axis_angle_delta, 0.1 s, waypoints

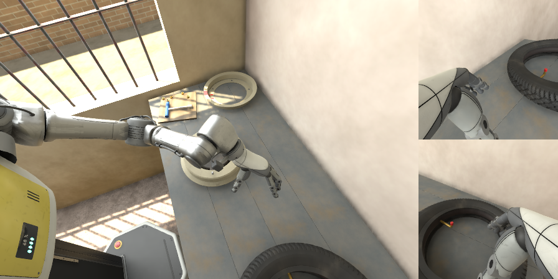R 548 -497 154, -2 34 -94, 100 -3 -3, 104, tips 9 -10 133, 25 112 135, 6 113 135, -11 113 131. L 652 -88 155, -18 -30 -94, -89 45 3, 104, tips 9 10 133, 25 -112 135, 6 -113 135, -11 -113 131. Base. Camera 500 -288 768, 14 58 -80, 92 -38 -12

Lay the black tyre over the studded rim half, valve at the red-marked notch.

right position: 0.0 -0.1 0.0; rotation: 0.46 -0.85 -0.24 0.1; thumb: 0.0 0.0 0.0; index: 0.0 0.0 0.0; middle: 0.0 0.0 0.0; ring: 0.0 0.0 0.0
left position: 0.0 0.0 0.0; rotation: 0.98 -0.15 0.11 0.1; middle: 0.0 0.0 0.0
base: -0.1 0.0 -2.6
